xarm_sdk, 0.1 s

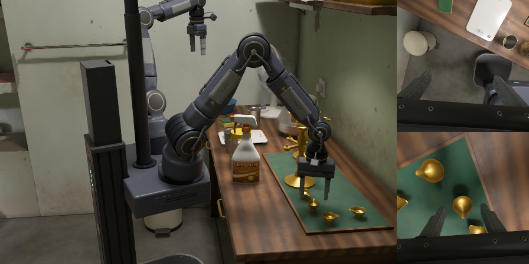R 415 -408 71, 0 0 -100, -80 61 0, 62. L 371 416 430, 0 0 -100, 0 -100 0, 110. Base. Camera -373 -1369 727, 36 87 -34, 92 -39 -3
right.set_servo_cartesian([415.1, -408.0, 71.3, 179.9, -0.2, -127.3])
right.set_gripper_position(480)
left.set_servo_cartesian([371.4, 415.8, 430.1, 179.9, 0.1, 0.0])
left.set_gripper_position(850)
base.move(0.0, 0.0, 0.0)

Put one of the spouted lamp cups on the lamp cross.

right.set_servo_cartesian([415.0, -408.1, 65.8, 179.9, -0.2, -127.3])
left.set_servo_cartesian([371.6, 416.0, 430.0, 179.9, 0.1, 0.0])
base.move(0.0, 0.1, 0.0)
